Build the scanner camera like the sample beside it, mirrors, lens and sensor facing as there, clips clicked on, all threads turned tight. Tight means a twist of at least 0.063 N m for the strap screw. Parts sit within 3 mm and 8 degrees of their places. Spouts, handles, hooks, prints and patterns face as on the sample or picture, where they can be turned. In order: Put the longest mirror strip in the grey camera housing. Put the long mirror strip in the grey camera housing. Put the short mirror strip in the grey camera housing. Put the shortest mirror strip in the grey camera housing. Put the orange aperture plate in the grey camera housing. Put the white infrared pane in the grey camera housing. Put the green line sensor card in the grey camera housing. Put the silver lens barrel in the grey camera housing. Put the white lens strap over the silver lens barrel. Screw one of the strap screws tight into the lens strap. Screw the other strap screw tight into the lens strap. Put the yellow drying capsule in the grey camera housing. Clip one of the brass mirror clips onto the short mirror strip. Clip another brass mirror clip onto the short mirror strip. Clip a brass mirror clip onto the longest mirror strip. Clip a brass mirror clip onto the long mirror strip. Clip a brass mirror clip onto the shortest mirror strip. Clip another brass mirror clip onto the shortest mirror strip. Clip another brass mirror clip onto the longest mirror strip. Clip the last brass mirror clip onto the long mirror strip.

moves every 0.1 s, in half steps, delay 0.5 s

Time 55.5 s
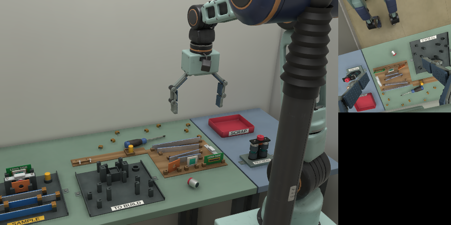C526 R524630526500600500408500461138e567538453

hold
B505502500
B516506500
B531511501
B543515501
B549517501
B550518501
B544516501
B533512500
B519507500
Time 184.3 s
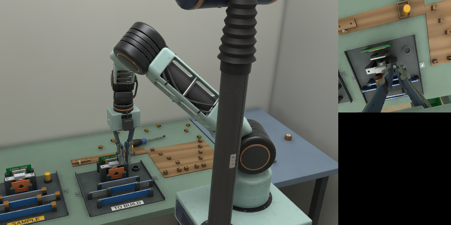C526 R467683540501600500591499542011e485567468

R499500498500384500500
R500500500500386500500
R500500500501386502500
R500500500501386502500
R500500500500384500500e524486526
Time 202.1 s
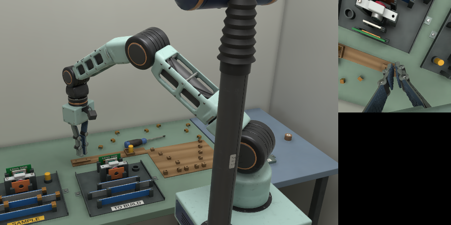C526 R429685554500600500457500410007e489576504

R520486481499414498500
R520488481499416498500
R520488481500414500500
R520490481500414500500
R521490478499412498500
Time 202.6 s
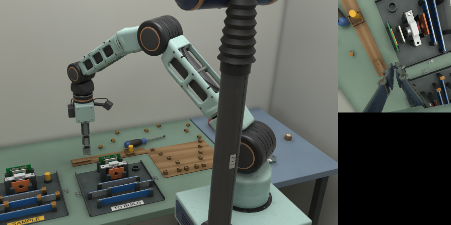C526 R434681548501600500536500407007e497567504

R521494478499414498500
R520494481498416501500
R520496481498414501500
R520496481499414498500
R520500481499418498500e521490503
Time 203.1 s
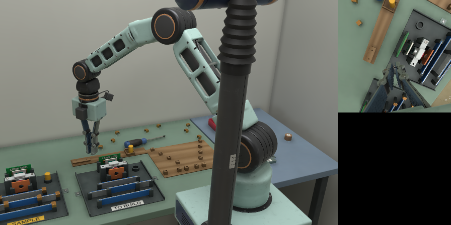C526 R440677543501600501592500462007e505561506

R520506481500420500500
R517510483500430500500
R513512487500444500500
R509518492497462500500
R506520495500478500500
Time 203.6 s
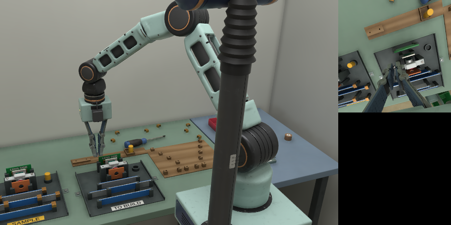C526 R446675537501600500591499542007e513558508

R502512499500490500500e502506512
hold
hold
R500502500
R500506500
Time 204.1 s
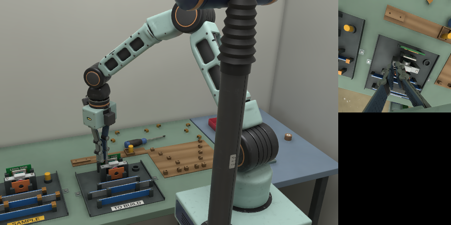C526 R450678533501600500553500585007e517557510

R501510502
R501510502
R500508500
R500508500
R500508500
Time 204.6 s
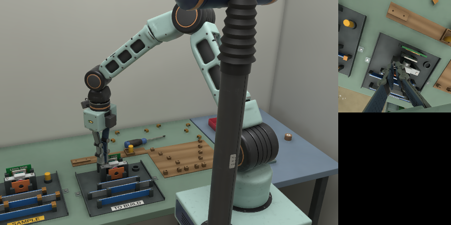C526 R450680533501600500549500587007e517558512

R500508500
R500512500
R500500500
hold
hold
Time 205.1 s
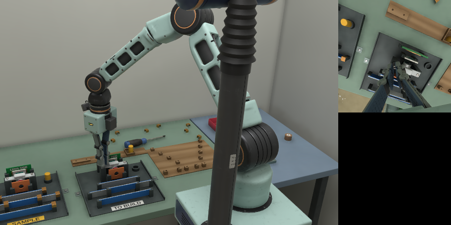C526 R450682533501600500549500587007e516559513

hold
hold
hold
R500494500
R500490500
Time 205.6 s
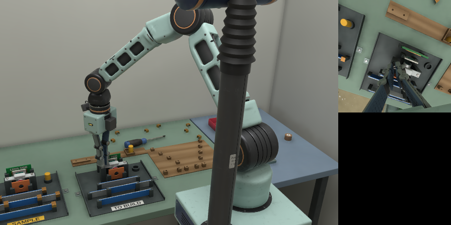C526 R450683533501600500549500587007e516559513

hold
hold
hold
hold
R500502500
R500506500
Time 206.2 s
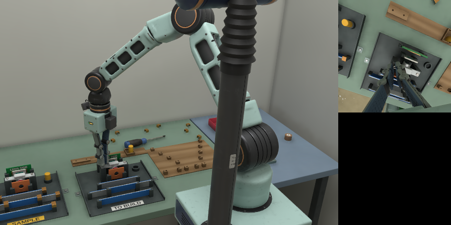C526 R450681533501600500549500587007e517558512

R500510500
R500512500
R500512500
R500510500
hold
R500500500
hold
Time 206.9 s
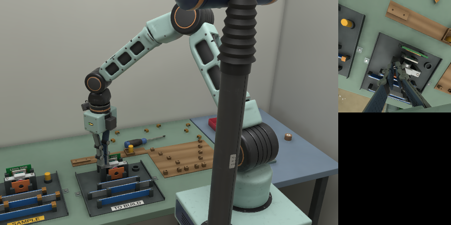C526 R450682533501600500549500587007e516559513

hold
hold
hold
hold
R500500500500508500500
R500502500501546502500
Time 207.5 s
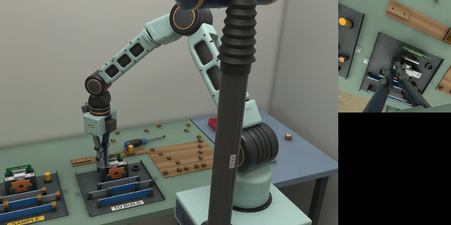C526 R450684533501600500549500587007e516559513

R500502500501588502500
R500502500500608500500
R500502500500612500500
R500502500500612500500
R500502500500612500500
R500502500500612500500
R500502500500612500500e479496465
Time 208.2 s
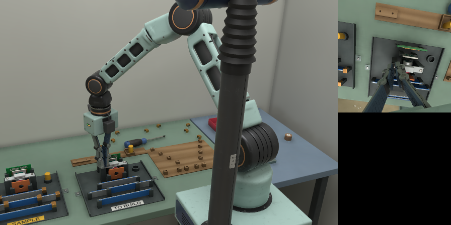C526 R450684533500600500575500566007e515558510

R500502500501612502500
R500502500500614500500
R500502500500610500500
R500502500500612500500
R500502500500612500500
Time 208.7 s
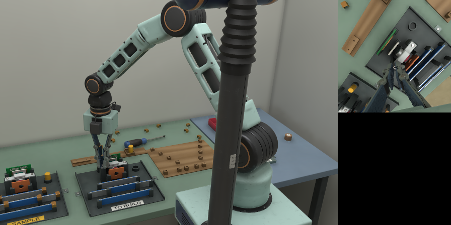C526 R450684533500600500594500467007e510557503

R500502500501610502500
R500502500500610500500
R500502500500610500500e478504467
R500502500500614500500
R500502500500614500500
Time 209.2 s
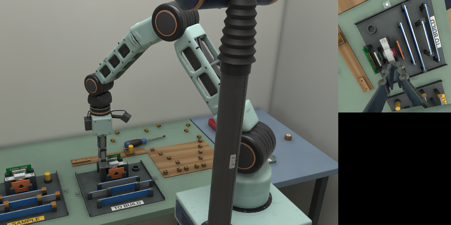C526 R450684533501600500518500402007e505556495

R500502500500612500500
R500502500502610499500
R500502500500610500500
R500502500500612500500
R500502500500612500500e474516465
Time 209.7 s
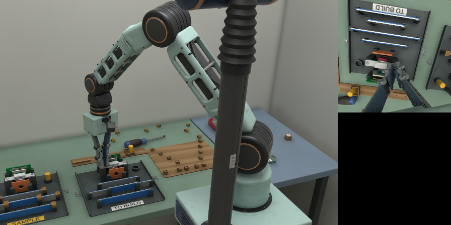C526 R450684533501600500424501436007e499557487

R500502500500612500500
R500502500500612500500
R500502500500612500500
R500502500500612500500
R500502500500614500500
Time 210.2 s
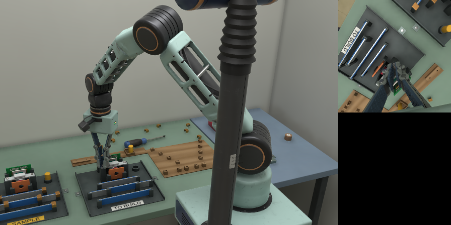C526 R450684533501600500406501534007e494560480

R500502500500610500500
R500502500500612500500e475528466
R500502500500612500500
R500502500500602500500
R500500500500566500500
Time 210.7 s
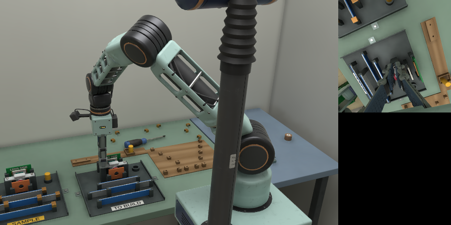C526 R450684533500600500484500599007e488564471

hold
R500500500500504500500
hold
hold
R500500500500500500510
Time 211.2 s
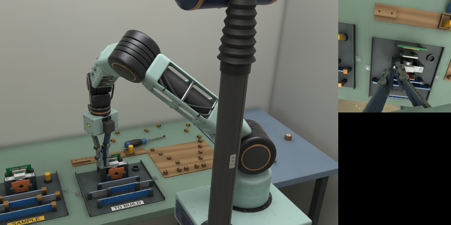C526 R450684533500600500576500565007e482571463

R500500500500500500505
hold
hold
R500502500500492500500
R500500500500452500500
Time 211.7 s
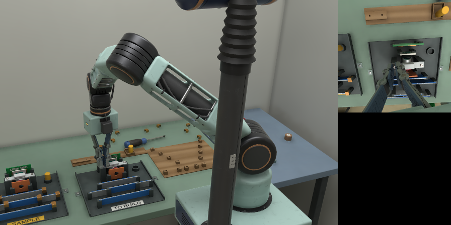C526 R450684533500600500582500557007e481572463

R498500501500412500500
R500500503500392500500e519478526
R500502503500386500500
R500502503500386500500
R498500501500388500500
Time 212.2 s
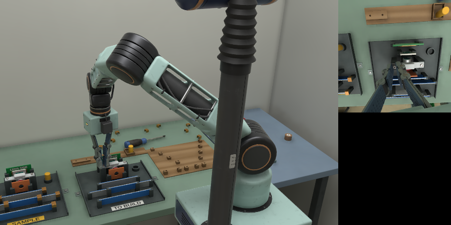C526 R450683533500600500581500558011e481572463

R498500501500388500500
R500500500500386500500
R500500500500388500500
R500500500499388498500e517488527
R500502500499390498500
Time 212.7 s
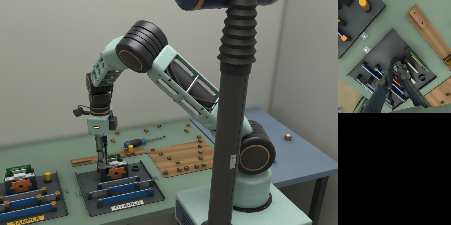C526 R450683533501600500500500600012e487566470

R500500500498388501500
R501500502498388501500
R501502502500390500500
R500500500500388500500
R500500500500388500500
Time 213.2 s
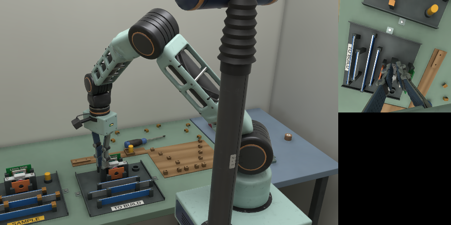C526 R450684533501600501413501549012e493561478

R500500500500390500500e516494523
R502500499500390500500
R501500502500388500500
R501500502500388500500
R500500500500388500500
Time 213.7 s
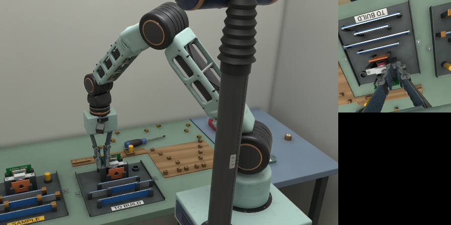C526 R450684533501600501414501448012e499557486

R499500498499390498500
R500500500499390498500
R500502500500390500500e513500523
R500500500500390500500
R500500500500390500500
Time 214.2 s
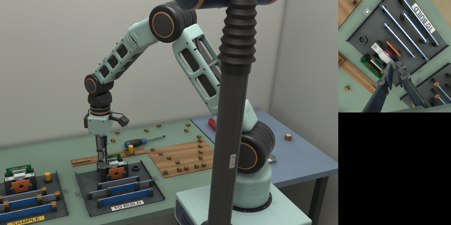C526 R450684533500600501503501400012e504556494

R501502502500390500500
R501500502500390500500
R501500502500390500500
R500500500500390500500
R500502500500388500500e517510527
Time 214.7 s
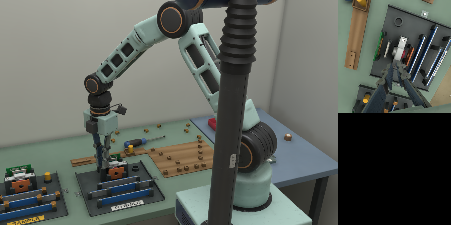C526 R450684533501600500588500453012e508556501

R501502502500396500488
R501500502500438500500
R501500504500476500500
hold
hold
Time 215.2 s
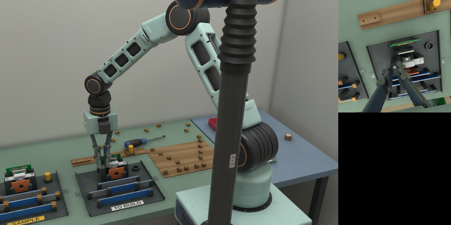C526 R450684533501600501585499553012e514558509

hold
R498500501500508500500
R500500500500546500500
R500500500500590500500
R500500500500610500500
